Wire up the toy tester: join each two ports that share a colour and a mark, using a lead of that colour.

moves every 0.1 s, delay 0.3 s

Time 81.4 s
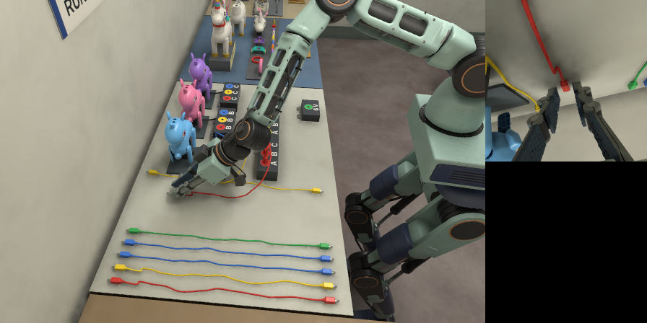C544 R461683412430571504494500400025e554572455

R500502501500500500500
R500502501500500500490
R500502501500500500490
R500502501500500500490
R500502499500500499482
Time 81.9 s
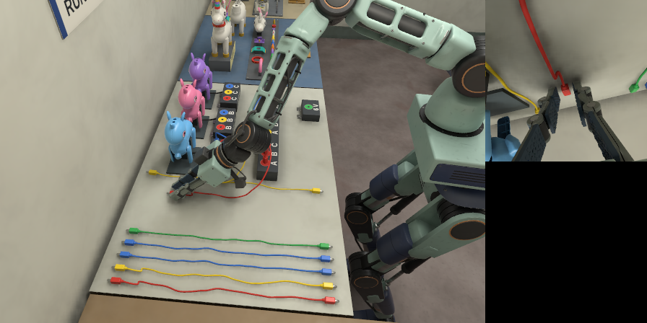C544 R461684412430571504494500400025e553573455

hold
hold
hold
R500502500500499500500
hold
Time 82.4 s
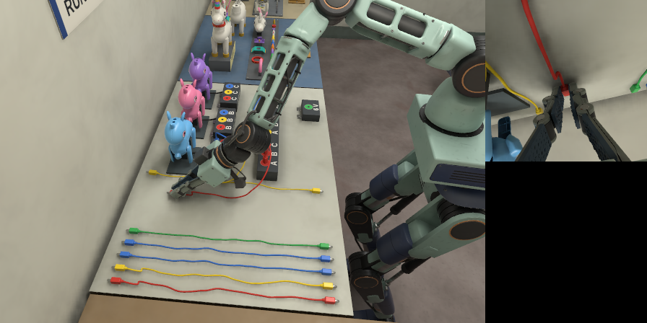C544 R460685412430571504494500400012e553573455

hold
R504489500500501498500
R509474500500503496500e509473498
R519460502499506492500e516458495
R529455505499509487500e522450492
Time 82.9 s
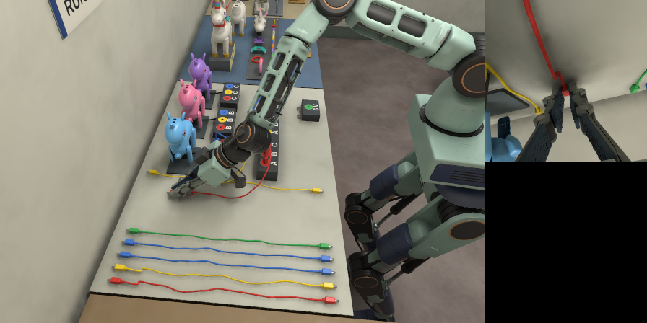C544 R460685412430571504495500400011e553573455

R536454507498512484500e526453495
R540455509497515482500e526462502
R541459512495518481500e523472508
R541462515494520481500e520480512
R539467520492523481500
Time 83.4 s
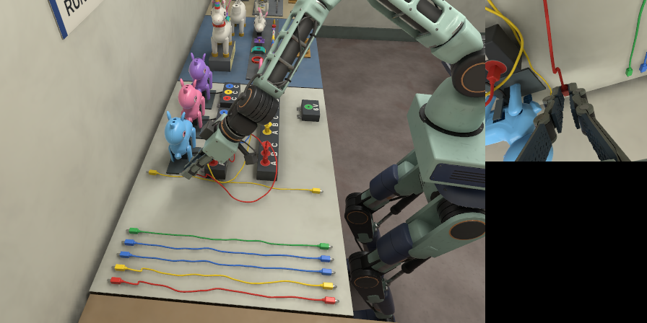C544 R472664415444582511482500402011e563552453

R535472524491526482500
R528478529490527485500
R522483533490529487500
R516490537490530490500
R511495539489531491500
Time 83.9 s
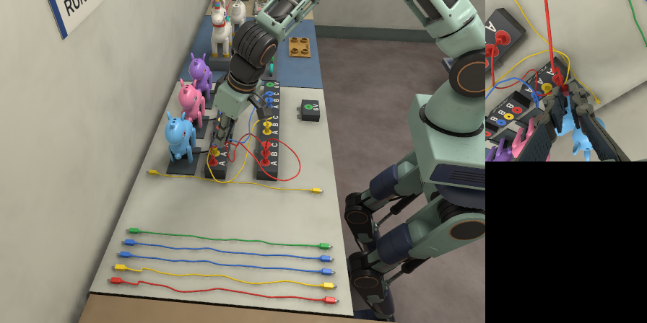C544 R493645424478597514445500417011e574541460

R507499540487531492500
R504502540485530493500e509514533
R502504539483528495500e511518537
R500506538481526497500e514521539
R498508536479525498500
